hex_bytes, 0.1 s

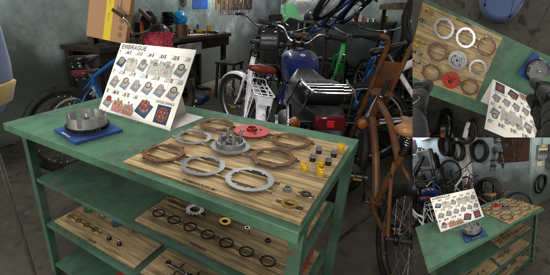R -74 -50 914, 0 100 0, -97 0 26, 152, tips 0 -92 177, 15 90 178, -15 90 178. Base. Camera 403, 0 37 93, 100 0 0

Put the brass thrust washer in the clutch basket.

85978188B8008018871AD80082A8018007D68018007D6801800800800
